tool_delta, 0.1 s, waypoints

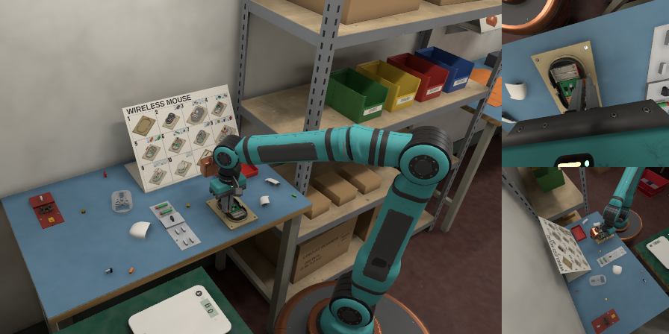R -1 985 1128, 0 100 0, -82 0 -57, 5. Camera 1829, 5 58 81, 100 -8 0

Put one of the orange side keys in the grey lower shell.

R499500504500500498495
